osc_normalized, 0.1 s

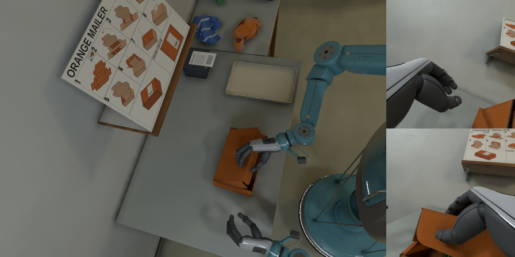R 515 50 927, 42 64 -64, 86 -6 50, 35, tips 17 18 125, 21 65 125, 4 71 125. L 509 230 907, 67 -69 -26, -73 -58 -36, 15, tips 15 -32 124, 21 -62 125, 4 -62 125. Base. Camera 437 335 1906, 28 -35 -89, -94 -28 -18

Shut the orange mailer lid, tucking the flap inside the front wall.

[-0.015, 0.004, -0.029, 0.001, -0.072, 0.000, 0.35, 0.000, 0.000, 0.000, 0.000, 0.000, 0.000, 0.000, 0.000, 0.000, 0.000, 0.000, 0.000, 0.000, 0.000, 0.000, 0.68, 0.000, 0.000, 0.000, 0.000, 0.000, 0.000, 0.000, 0.000, 0.000, 0.000, 0.000, 0.000]
